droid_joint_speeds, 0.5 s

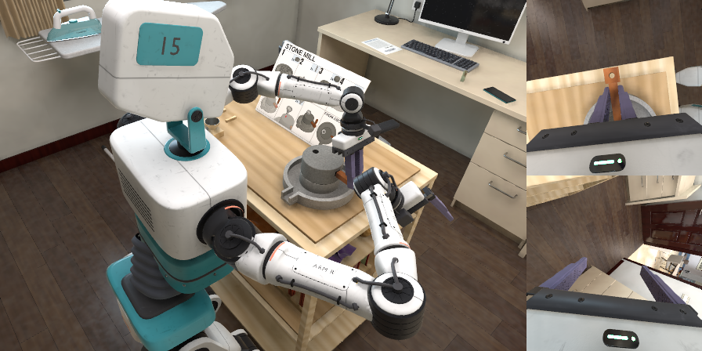R joints 120 71 -113 126 56 -81 -6, 518 -381 1005, 64 -32 -70, 63 -32 71, 128. L joints 109 -11 -110 45 129 -75 -37, 539 -129 974, 1 -26 -97, -100 -4 0, 19. Torso joints 313. Base. Camera -256 -682 1780, 48 59 -65, 80 -60 4

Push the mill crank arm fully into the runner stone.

[0.00, 0.00, 0.00, 0.00, 0.00, 0.00, 0.00, 0.00, 0.07, 0.20, -0.06, 0.28, 0.03, 0.08, 0.01, 1.00, -0.001, 0.000, 0.000, 0.000]
